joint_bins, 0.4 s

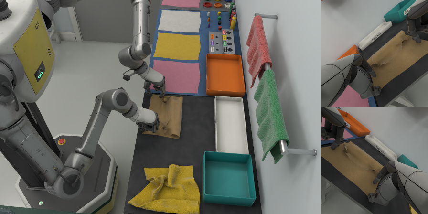R joints 23 21 -59 120 -5 -95 65, 500 -39 17, 2 0 -100, 100 4 2, 17, tips 15 27 135, 17 74 135, 7 47 81, -11 44 71. L joints 73 54 -98 121 -153 64 -82, 514 156 16, 2 0 -100, -99 12 -2, 17, tips 15 -27 134, 16 -74 135, 7 -47 80, -10 -43 71. Torso joints 704. Base. Camera 608 -766 1036, -5 64 -77, 100 7 0

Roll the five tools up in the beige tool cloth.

129 127 129 127 130 128 127 14 128 131 128 128 125 128 128 128 124 128 128 124 129 128 128 126 129 127 127 18 128 125 127 128 131 127 128 128 124 128 128 124 128 128 128 128
